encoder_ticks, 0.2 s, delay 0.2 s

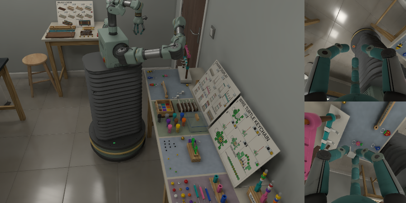R joints 105 38 -78 101 -125 138 36, 464 -186 1044, -1 0 -100, -93 36 1, 12, tips 0 -24 148, 7 5 147, -7 5 147. L joints 149 64 -125 128 157 -113 -127, 328 318 1036, 0 0 -100, 76 -65 0, 32, tips 0 24 146, 21 -12 147, -21 -12 147. Torso joints 277. Base. Camera -349 -1696 1867, 31 73 -61, 93 -36 3
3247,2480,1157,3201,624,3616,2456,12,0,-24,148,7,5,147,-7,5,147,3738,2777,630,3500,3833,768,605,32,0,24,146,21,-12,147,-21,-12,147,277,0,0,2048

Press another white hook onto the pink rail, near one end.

3354,2397,1036,2909,628,3625,2225,0,0,-19,146,5,2,146,-6,1,145,3738,2777,630,3500,3833,768,605,32,0,24,146,21,-12,147,-21,-12,147,277,0,0,2048
